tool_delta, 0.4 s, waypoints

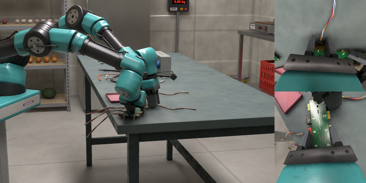R -2 459 1764, 15 62 77, 96 10 -27, 51. L 73 467 1852, 20 98 -6, -27 0 -96, 29. Camera 487, 0 22 98, 100 -1 0

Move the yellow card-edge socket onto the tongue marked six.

R497500504500500500487 L515502503499500503489
